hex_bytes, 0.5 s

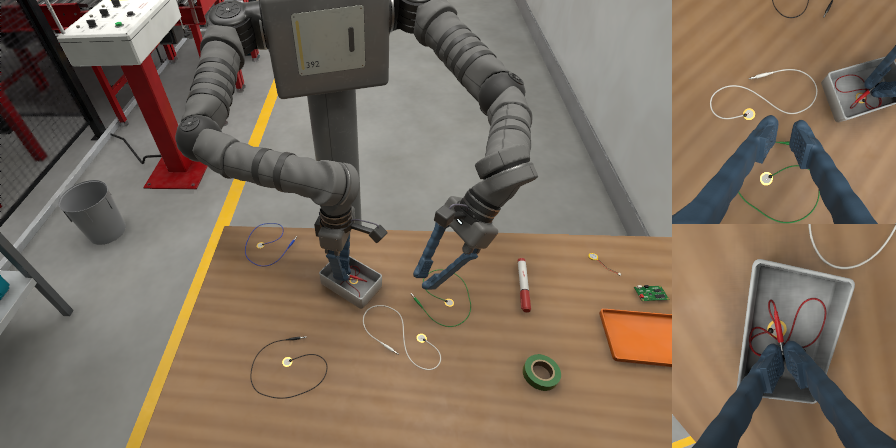R -44 778 593, 0 100 -7, -32 -6 -95, 2. L 124 686 501, -49 85 -22, -42 0 91, 14. Camera 806, -5 72 69, 100 7 0

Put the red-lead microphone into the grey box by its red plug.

8028057B5800800800DCF81379B8018028CF806FFF
